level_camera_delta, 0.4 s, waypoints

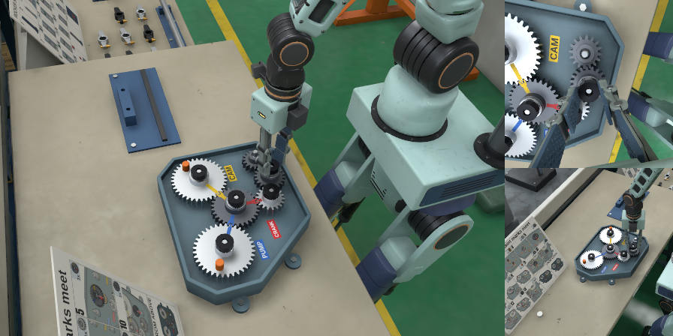R 90 727 653, 0 100 0, 71 0 70, 31. Base. Camera 828, 5 75 65, 100 -7 0

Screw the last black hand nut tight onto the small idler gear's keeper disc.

R500500500500500500515
